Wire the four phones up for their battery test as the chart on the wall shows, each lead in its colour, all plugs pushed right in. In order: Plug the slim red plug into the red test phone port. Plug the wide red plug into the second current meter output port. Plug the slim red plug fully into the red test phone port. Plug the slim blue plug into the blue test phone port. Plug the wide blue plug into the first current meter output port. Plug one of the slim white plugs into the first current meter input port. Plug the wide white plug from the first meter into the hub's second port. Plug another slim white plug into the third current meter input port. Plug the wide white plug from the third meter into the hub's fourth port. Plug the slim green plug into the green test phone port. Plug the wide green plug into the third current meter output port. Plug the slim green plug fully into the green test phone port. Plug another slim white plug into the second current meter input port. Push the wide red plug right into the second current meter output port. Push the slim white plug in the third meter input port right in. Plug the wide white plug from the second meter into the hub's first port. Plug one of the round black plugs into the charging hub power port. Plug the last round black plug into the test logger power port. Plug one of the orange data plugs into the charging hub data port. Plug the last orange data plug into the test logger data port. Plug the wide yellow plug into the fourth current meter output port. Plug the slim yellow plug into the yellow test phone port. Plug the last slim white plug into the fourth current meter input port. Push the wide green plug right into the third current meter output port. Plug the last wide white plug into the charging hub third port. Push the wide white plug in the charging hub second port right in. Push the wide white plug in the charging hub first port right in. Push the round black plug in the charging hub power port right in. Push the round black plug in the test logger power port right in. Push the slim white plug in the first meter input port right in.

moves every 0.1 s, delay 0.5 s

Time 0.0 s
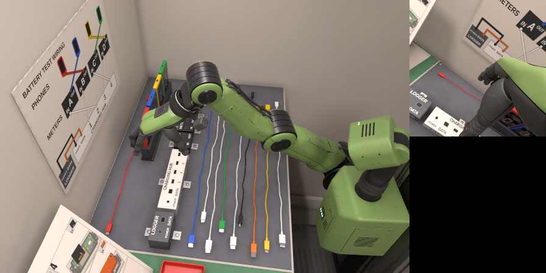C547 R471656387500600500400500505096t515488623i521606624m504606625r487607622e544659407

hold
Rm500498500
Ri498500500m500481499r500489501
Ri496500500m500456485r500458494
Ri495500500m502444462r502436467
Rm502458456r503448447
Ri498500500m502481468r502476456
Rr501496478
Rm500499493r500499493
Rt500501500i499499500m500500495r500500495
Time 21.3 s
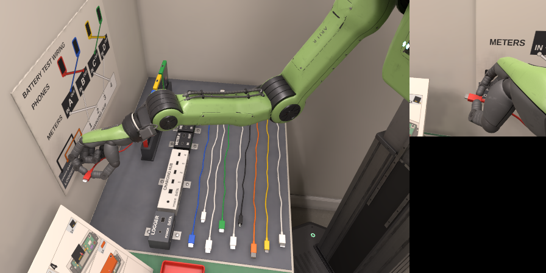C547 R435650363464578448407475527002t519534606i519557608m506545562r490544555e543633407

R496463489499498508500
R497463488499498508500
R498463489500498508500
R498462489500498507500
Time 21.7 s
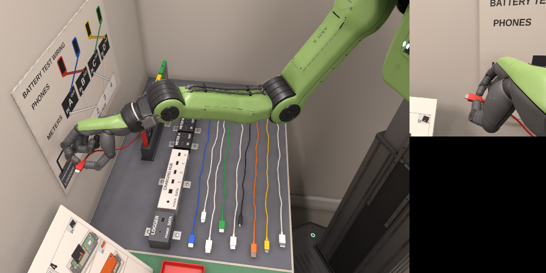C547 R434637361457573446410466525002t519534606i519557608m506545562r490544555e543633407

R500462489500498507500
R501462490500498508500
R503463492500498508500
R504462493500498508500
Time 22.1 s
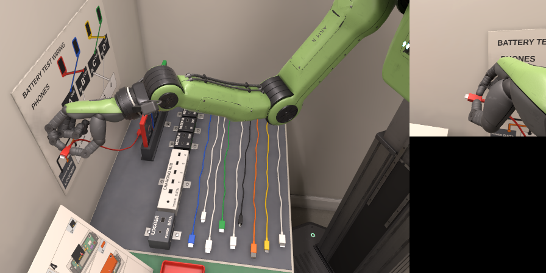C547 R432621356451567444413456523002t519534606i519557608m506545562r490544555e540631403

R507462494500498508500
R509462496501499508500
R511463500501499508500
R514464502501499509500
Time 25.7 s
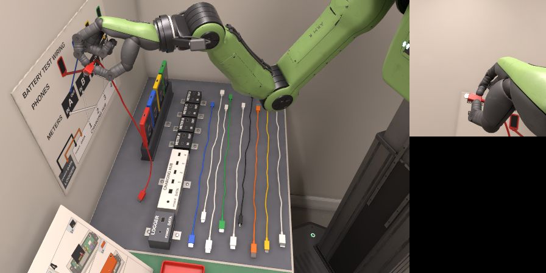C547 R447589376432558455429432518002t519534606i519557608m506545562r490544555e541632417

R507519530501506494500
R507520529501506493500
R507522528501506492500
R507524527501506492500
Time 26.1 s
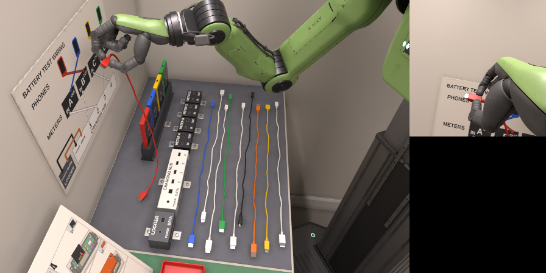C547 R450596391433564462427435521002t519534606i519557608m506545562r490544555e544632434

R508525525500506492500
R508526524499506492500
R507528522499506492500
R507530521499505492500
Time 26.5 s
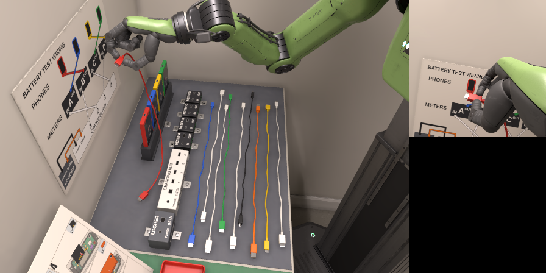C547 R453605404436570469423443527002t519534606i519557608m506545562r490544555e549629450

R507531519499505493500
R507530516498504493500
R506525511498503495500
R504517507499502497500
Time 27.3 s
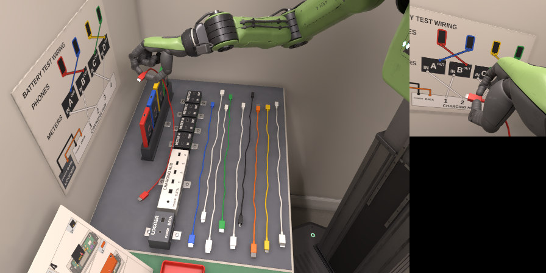C547 R460629423448582475418461541002t519534606i519557608m506545562r490544555e560622469

R500499500
hold
hold
hold
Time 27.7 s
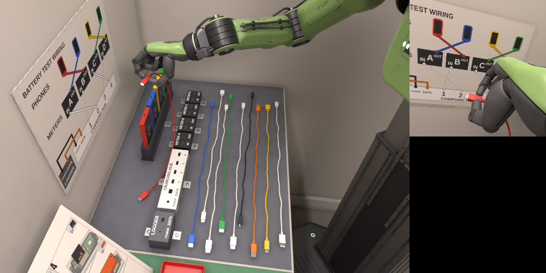C547 R461633424450583475418463543002t519534606i519557608m506545562r490544555e562621471

hold
R499494499504496502500
R499491497508492504500
R500504494513487504500
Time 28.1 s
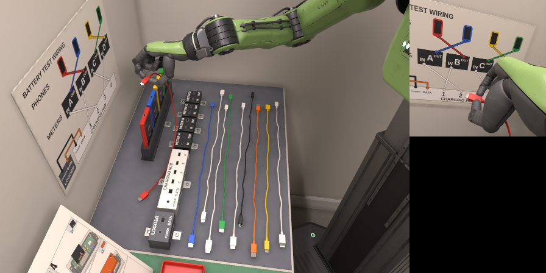C547 R461632424450583475418463543002t519533607i518557608m506545562r490544555e562621471

R501522492517482503500
R502536494520481503500t500509496i502490493
R504541498521481503500
R505541504521482504500t500511495i502489492
R506537511521483505500t500512494i503487491
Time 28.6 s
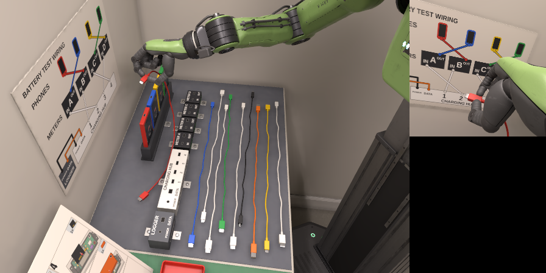C547 R460630424449583477417458536002t519533607i518557608m506545562r490544555e562620472

R505526521522484506500t500514493i503485490
R502514528521485507500t501513493i502486491
R499503526516488505500t500509496i501490494
R498497519511493503500t500508496i501491494
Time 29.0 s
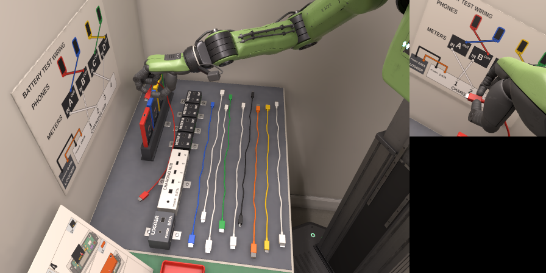C547 R461644422450586488414449499002t519533607i518557608m506545562r490544555e567624470

R498496509506497501500
hold
R500499499500500500500
hold
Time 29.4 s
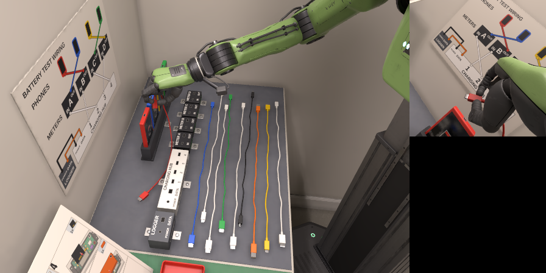C547 R462655430444583502423448462002t519533607i519556608m506545562r490544555e571620475

hold
R500497500
R500491500e500490501
R501483500e500482500
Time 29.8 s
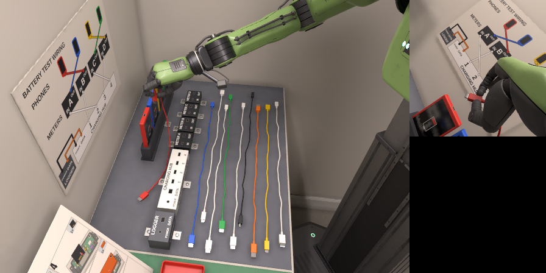C547 R462654436441580507427451452002t519533607i518557608m506545562r490544555e570615480

R501478500e500478500
R501478499e500478500
R500483500e501482498
R500491500e501490498
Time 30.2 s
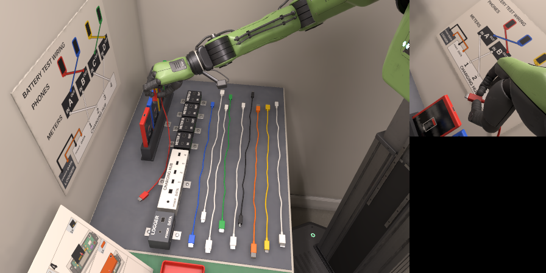C547 R462653435441580506427450452002t519533607i518557608m506545562r490544555e570614480

hold
hold
hold
hold
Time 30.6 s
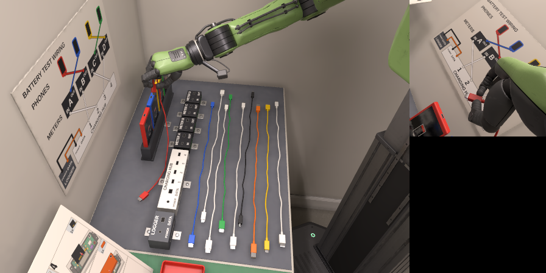C547 R462645435441581506427451452002t519533607i518557608m506545562r490544555e570606481

hold
B500500507
B500500523
B500500542
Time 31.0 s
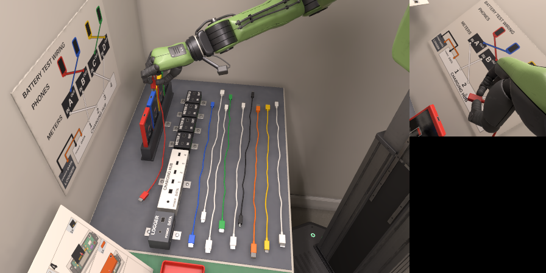C547 R462643436441581506427451452002t519533607i518557608m506545562r490544555e571603480

R499500498 B500500554
R499500497 B500500556
B500500549
R501499500 B500500533
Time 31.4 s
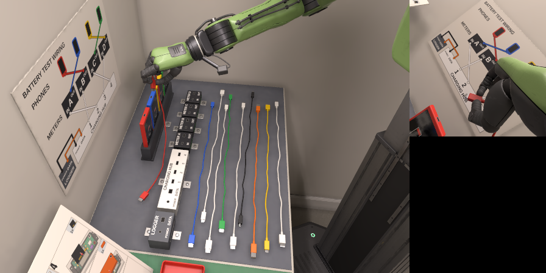C547 R462643435441581506428451452002t519533607i518557608m506545562r490544555e570603480

B500500514
R501499503
R500500502
hold
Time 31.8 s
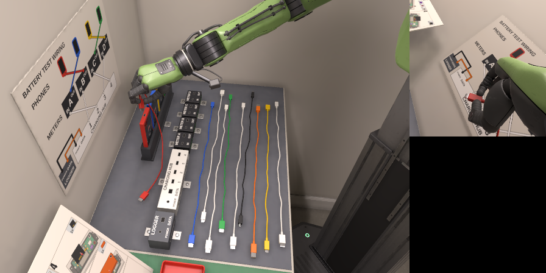C547 R455643412441580498435450442002t519533607i518557608m506545562r490544555e557603472

hold
hold
hold
R500500502
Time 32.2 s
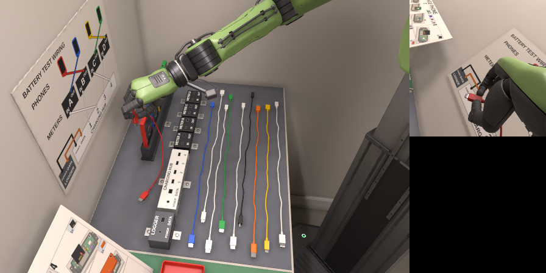C547 R454643402441581494439451438002t519533607i518557608m506545562r490544555e551603469

R498504508504498502500
R497508516509495504500
R498510522514491505500
R500510527518488507500
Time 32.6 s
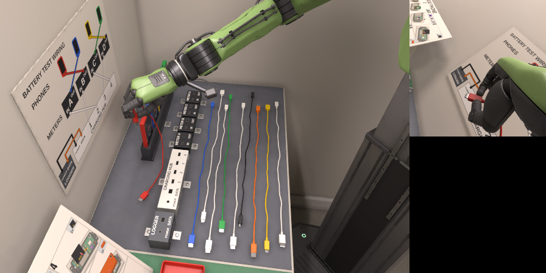C547 R454643403441581494439451438002t519533607i518557608m506545562r490544555e551603469

R502508527520486508500
R503506525520485508500
R503505522519484508500
R503504521518484508500
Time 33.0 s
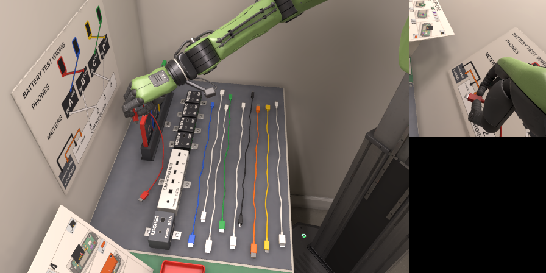C547 R453644406439579497442453433002t519533607i518557608m506545562r490544555e551601470

R503504520518484508500
R503505521517484508500
R501508521514486509500
R498512520510490510500
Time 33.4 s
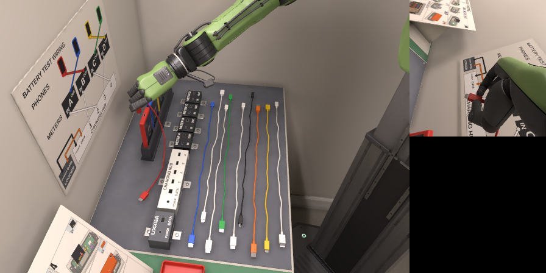C547 R453648418430572505462470413002t519533607i518557608m506545562r490544555e550592477

R497513513503498508500
R496510504498504504500
R498505499497504501500
hold
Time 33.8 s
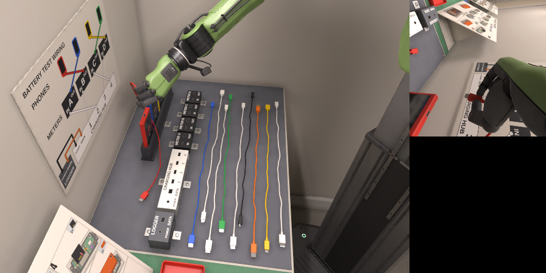C547 R454649427421561505488492401002t519533607i518557608m506545562r490544555e548584481

hold
hold
hold
R500500499
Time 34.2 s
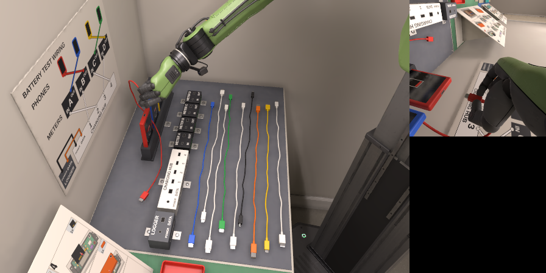C547 R453654432414552504494497400002t519533607i518557608m506545562r490544555e551589479

hold
hold
hold
R501510501503500504500
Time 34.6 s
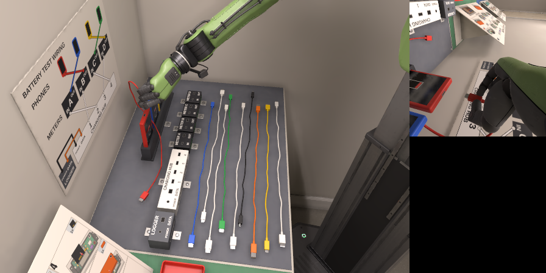C547 R452654432415552505492496400002t519533607i518557608m506545562r490544555e551590478

R501520502505500508500t499508496i502491495
R501521502504501508500t499509495i502490494
R500516501t499508496i502491495
R500510501500501502500
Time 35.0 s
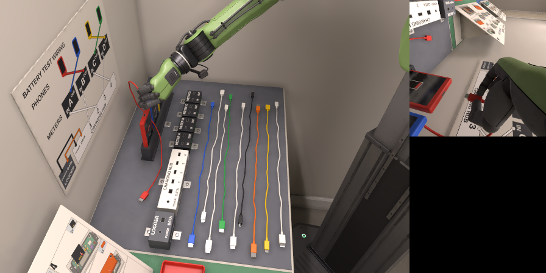C547 R453654432414552505492496400002t519533607i518557608m506545562r490544555e551590478

R500505501
hold
hold
hold
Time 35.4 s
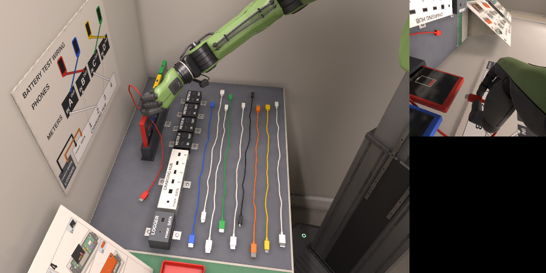C547 R453661433410543508492500400002t518534607i518557608m506545562r490544555e555598474

hold
R500501499495501498500
R500503499490502497500
R500503500492502498500
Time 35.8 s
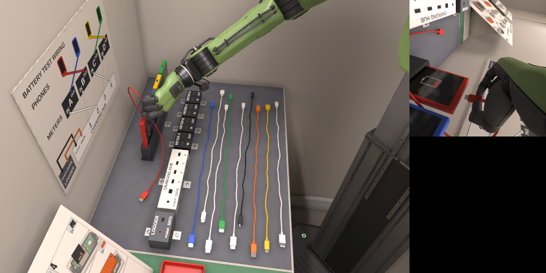C547 R453663433410542508491500400002t518534607i519557608m506545562r490544555e556601472

R500502500
R499501499499501500500
R498500498
R498500499500501501500
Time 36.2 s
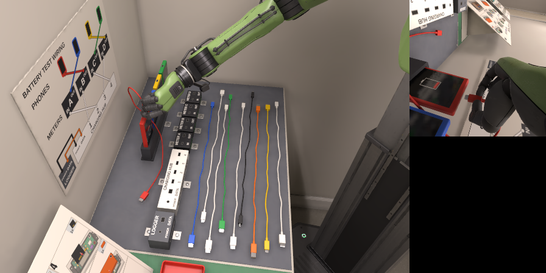C547 R453663433411544507490495401002t518534607i519557608m506545562r490544555e555601472

hold
R503501501500499500500
R506501502500499499500
R504500502500499499500t501509496i501490494
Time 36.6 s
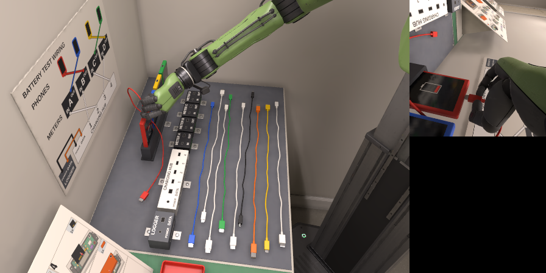C547 R453664433411546506488490401002t517534607i519557608m506546562r490544555e556603471

R501500501t502511495i502489493
R499501500500501500500t501510495
R497502499500501501500t501508496i501491494
R498503499500501501500
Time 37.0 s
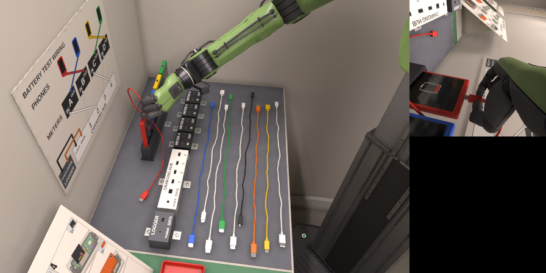C547 R453664433411545506489490401002t517534607i519557608m506545562r490544555e556603470

R500503500t503509495i497490494
Rt503508496i501491495
R500502500t503510495i502489494
Rt503512494i502488492
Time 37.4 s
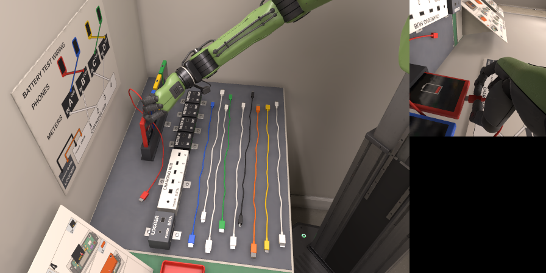C547 R453665433411546506488490401001t516534607i525556608m506545562r490544555e556603471

Rt504514493i503486491
Rt504515492i502485490
Rt505517490i499484488
Rt505518490i502483488
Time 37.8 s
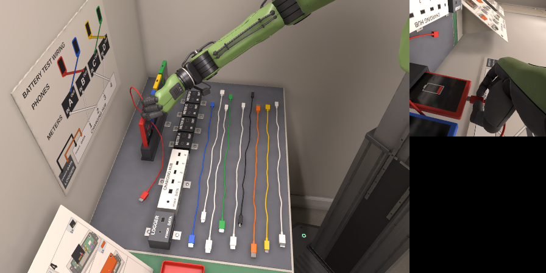C547 R453665433411545506488490401002t516534607i519557608m506546562r490544555e556604470

Rt505518489
hold
hold
R500500500501498502500
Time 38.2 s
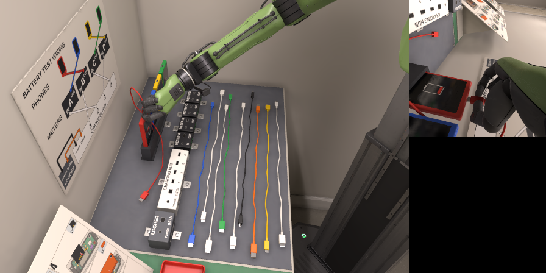C547 R453666433411545506488490401002t516534607i520557608m506545562r490544555e556604470

R501499500502496504500
R502499501502497503500
R502500502501498501500t504517490i504485490
R502501501t502512493i502489493
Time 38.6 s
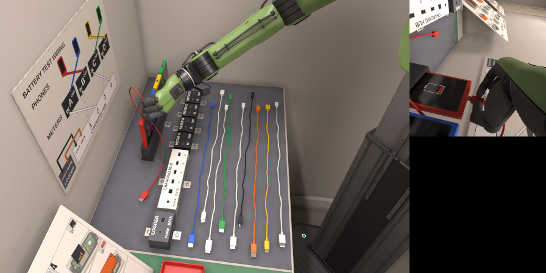C547 R453666433411545507488490401002t517534607i518557608m506545562r490544555e556604470

Rt502508495i502492495
R502502501
R502502502t502510494i502490494
Rt501512493i502489493
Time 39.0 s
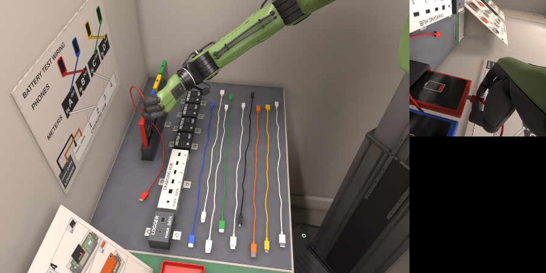C547 R453665434409542504492492401002t518533607i518556608m506545562r490544555e556604470

Rt501514492i502487492
R498501500500501500500t501516491i503486491
R495501499500502501500t502517490i502484490
R496501499t502518489i502483489
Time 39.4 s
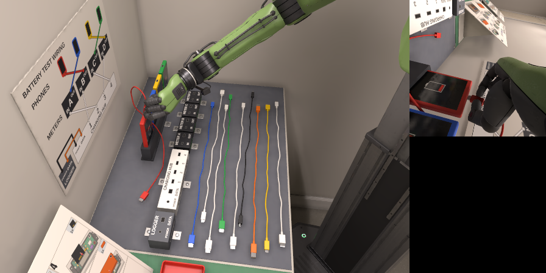C547 R454666434409542503493492401002t519533607i519556608m506545562r490544555e556604470

hold
R501502500
R503503501
R503504502
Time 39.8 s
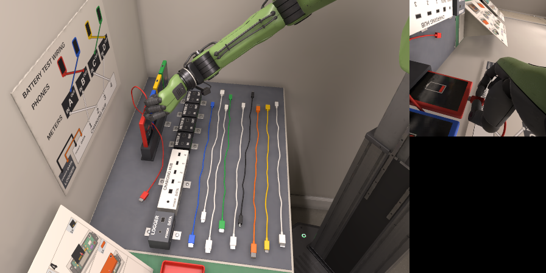C547 R454666434409541504492492401002t519534607i519556608m506545562r490544555e556604470

R501505502
hold
hold
hold
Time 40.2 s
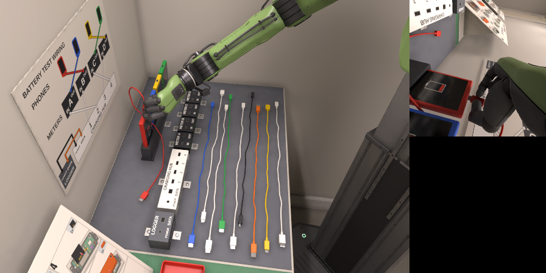C547 R454666434409541504491492401002t519534607i519556608m506545562r490544555e556605469

R498503501t502520487i503483488
R498503500t503521487i504482488
R498503500500500500500
hold
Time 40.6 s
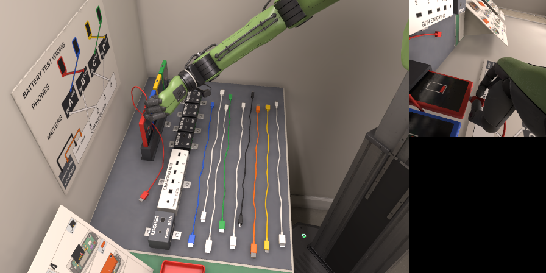C547 R454666434409540505491491401002t519534607i519556608m506546562r490544555e557605468

R498503501
R499504501
hold
R500505501500500500500
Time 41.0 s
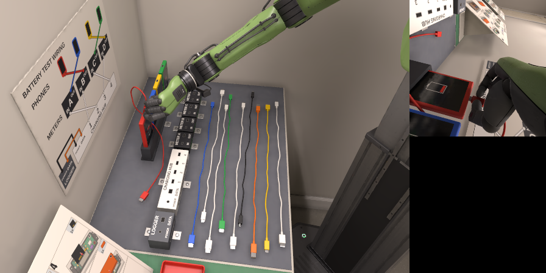C547 R454666433409540505491492401002t518533607i519556608m506545562r490544555e557605469

R501505501
R502505502
hold
R499504502
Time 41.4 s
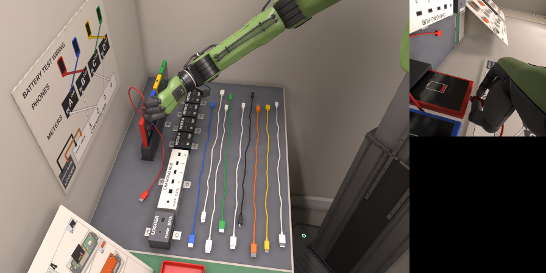C547 R454666434408540505491491401002t519533607i519556608m506545562r490544555e556606468

R498504503t502521485i504483489
R496504503501501501500
R496504503
hold
